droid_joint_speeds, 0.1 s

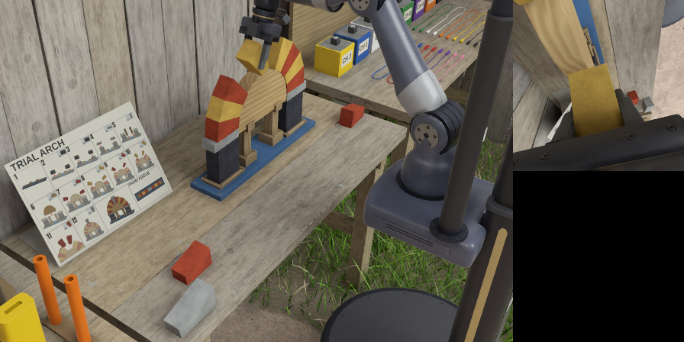R joints 8 46 49 22 88 -99, 628 6 370, 0 38 -93, -100 0 0, 50. Torso joints 528. Base. Camera -348 1350 1197, 47 -66 -59, -81 -59 1

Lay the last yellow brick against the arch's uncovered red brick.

[-0.10, 0.28, -0.27, 0.07, -0.04, 0.12, 0.63, 0.001, 0.000, 0.000, 0.00]
